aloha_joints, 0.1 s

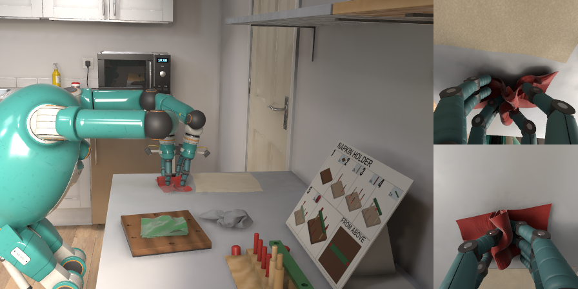R joints 114 46 -80 106 90 -83 -6, 461 -32 18, 1 0 -100, -1 100 0, 0, tips 0 -8 146, 12 6 147, -12 7 147. L joints 119 29 -84 69 -73 88 -25, 514 -32 23, -22 1 -98, 1 -100 -1, 52, tips 0 36 145, 12 -33 147, -12 -33 147. Torso joints 358. Base. Camera 305 -1797 559, 19 96 -22, 98 -18 3
[2.081, 0.508, -1.471, 1.210, -1.276, 1.539, -0.428, 0.41, 0.000, 0.036, 0.145, 0.012, -0.033, 0.147, -0.012, -0.033, 0.147, 1.989, 0.810, -1.401, 1.856, 1.569, -1.455, -0.098, 0.00, 0.000, -0.008, 0.146, 0.012, 0.006, 0.147, -0.012, 0.007, 0.147, 0.358, 0.000, 0.000, 0.000]

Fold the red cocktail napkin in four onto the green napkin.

[2.082, 0.503, -1.470, 1.194, -1.275, 1.542, -0.438, 0.41, 0.000, 0.035, 0.145, 0.012, -0.033, 0.147, -0.012, -0.033, 0.147, 1.987, 0.810, -1.403, 1.855, 1.568, -1.454, -0.098, 0.00, 0.000, 0.009, 0.137, 0.012, -0.006, 0.141, -0.012, -0.007, 0.140, 0.358, 0.000, 0.000, 0.000]
